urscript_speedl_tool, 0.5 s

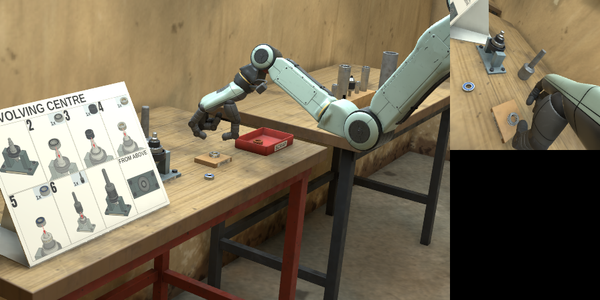R 14 622 1939, 0 100 0, -100 0 2, 24, tips 22 27 129, 22 86 131, 8 53 89, -13 48 80. Camera 1500, 2 32 95, 100 -7 0

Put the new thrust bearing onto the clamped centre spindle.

speedl(in_tool([0.011, -0.005, 0.075, -0.05, 0.00, 0.00]), a=5)
rq_move(203)
set_thumb([0.000, 0.000, 0.000])
set_index([0.000, 0.000, 0.000])
set_middle([0.000, 0.000, 0.000])
set_ring([0.000, 0.000, 0.000])
